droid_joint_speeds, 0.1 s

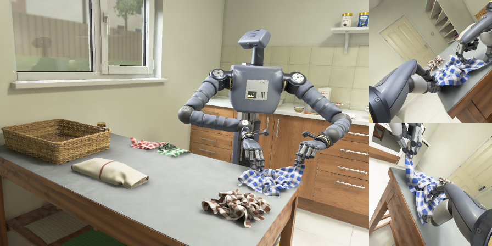R joints 51 33 -82 108 -1 -67 79, 556 -52 25, 34 6 -94, 93 15 34, 48, tips 15 16 124, 24 79 125, 7 80 126, -10 40 66, -21 39 59. L joints 43 41 -54 87 98 -23 -44, 628 102 81, 36 -45 -82, -52 64 -57, 0, tips 13 -43 124, 24 -47 125, 6 -51 126, -10 -43 56, -22 -42 51. Torso joints 681. Base. Camera 1754 -310 463, -98 -6 -21, -7 100 4

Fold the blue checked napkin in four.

[0.00, 0.00, 0.00, 0.00, 0.00, 0.00, 0.00, 0.38, 0.004, -0.021, 0.006, 0.000, 0.000, 0.000, 0.000, 0.000, 0.000, 0.000, 0.000, 0.000, 0.000, 0.000, 0.000, 0.01, 0.01, -0.01, 0.02, -0.03, 0.01, 0.04, 1.00, 0.000, 0.000, 0.000, 0.000, 0.000, 0.000, 0.000, 0.000, 0.000, 0.000, 0.000, 0.000, 0.000, 0.000, 0.000, 0.000, 0.000, 0.000, 0.00]
